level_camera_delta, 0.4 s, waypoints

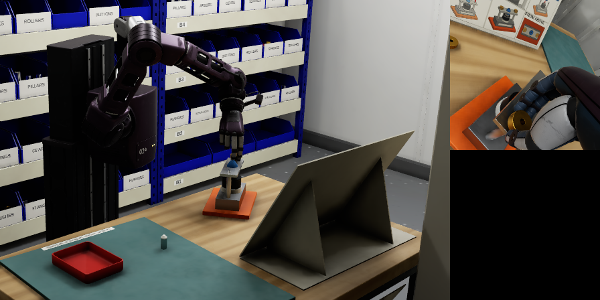R 54 633 1887, 0 100 0, 5 0 -100, 20, tips 13 23 105, 20 55 105, 5 55 105, -8 34 54, -18 33 49. Base. Camera 759, 1 31 95, 100 -4 0

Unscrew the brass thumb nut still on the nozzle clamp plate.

R499500501500404501484t501518494i499492498m500492497r500500497l501500498
